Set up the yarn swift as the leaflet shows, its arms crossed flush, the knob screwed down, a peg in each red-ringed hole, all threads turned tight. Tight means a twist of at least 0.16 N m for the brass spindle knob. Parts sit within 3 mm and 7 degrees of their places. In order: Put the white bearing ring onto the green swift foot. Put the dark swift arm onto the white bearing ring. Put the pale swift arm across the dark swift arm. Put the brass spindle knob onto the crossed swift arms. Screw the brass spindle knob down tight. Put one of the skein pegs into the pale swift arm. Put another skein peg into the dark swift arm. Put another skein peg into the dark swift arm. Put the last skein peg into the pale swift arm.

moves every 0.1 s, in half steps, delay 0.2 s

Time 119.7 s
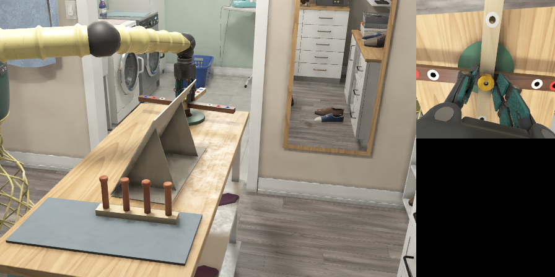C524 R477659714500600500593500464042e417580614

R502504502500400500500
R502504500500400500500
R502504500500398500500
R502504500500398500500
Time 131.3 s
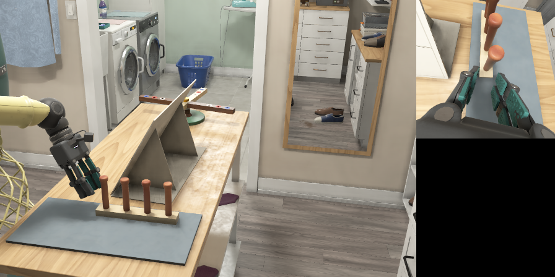C524 R417664528546586479458500409037e315574460

hold
hold
R516512495
R530522489
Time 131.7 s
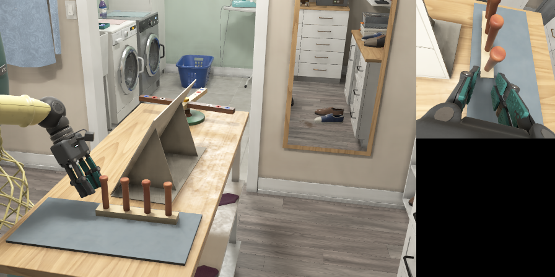C524 R418663529546586479458500409037e315573460

R540526487
R542524485
R534520487
R524516493
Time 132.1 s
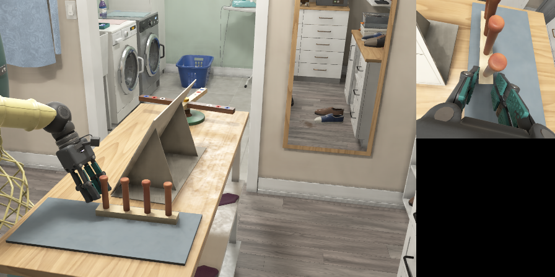C524 R424668526546586479458500409037e322570462

R514510496
R506504500
hold
R502502502500500500463
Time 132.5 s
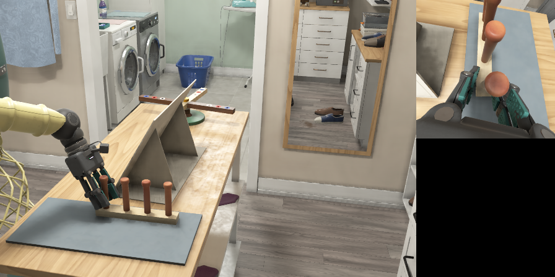C524 R428670524546586479458500409037e325569463

hold
hold
hold
hold
